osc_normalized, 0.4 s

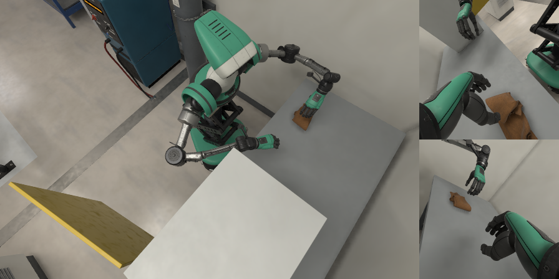R 473 -93 945, 25 34 -91, 54 73 42, 31, tips 15 24 124, 21 70 125, 4 70 125, -13 70 122, -28 72 109. L 515 230 937, -1 10 -100, -3 99 10, 66, tips 15 -6 124, 21 -88 125, 3 -88 125, -13 -88 122, -28 -90 109. Base. Camera 539 -602 1993, -30 28 -91, 76 65 -5

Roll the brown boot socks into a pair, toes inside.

[0.000, 0.000, 0.000, 0.000, 0.000, 0.000, 0.36, 0.000, 0.000, 0.000, 0.000, 0.000, 0.000, 0.000, 0.000, 0.000, 0.000, 0.000, 0.000, 0.000, 0.000, 0.000, 0.007, -0.020, -0.085, 0.066, -0.001, -0.023, -0.54, -0.001, 0.027, 0.000, 0.000, -0.025, 0.000, 0.006, -0.027, 0.000, 0.000, -0.026, 0.000, -0.001, -0.019, -0.006, 0.000, 0.000, 0.000]
